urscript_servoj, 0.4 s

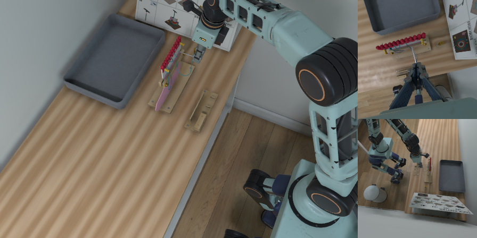R joints 13 21 -22 93 16 59 138, 507 -248 980, 20 0 -98, 2 -100 0, 1. Torso joints 254. Base. Camera 262 346 1825, 22 -39 -89, -90 -44 -3
servoj([0.2353, 0.3595, -0.3808, 1.6247, 0.2835, 1.0291, 2.4130])
rq_move(253)
set_torso([0.254])
set_base([0.000, 0.000, 0.0000])

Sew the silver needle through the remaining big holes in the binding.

servoj([0.2350, 0.3707, -0.3795, 1.6092, 0.2860, 1.0338, 2.4164])
rq_move(255)
set_base([0.000, 0.000, 0.0001])
